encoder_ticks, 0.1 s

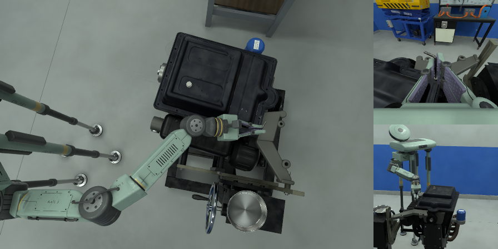R joints -49 108 -112 59 -135 47 84, 508 831 1013, 53 78 -33, 83 -56 0, 4. Torso joints 617. Camera 476 552 1885, -14 9 -99, 56 83 0
1489,3277,770,2724,515,2579,3005,4,617

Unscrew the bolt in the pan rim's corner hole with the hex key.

1571,3280,786,2767,558,2385,2890,0,617
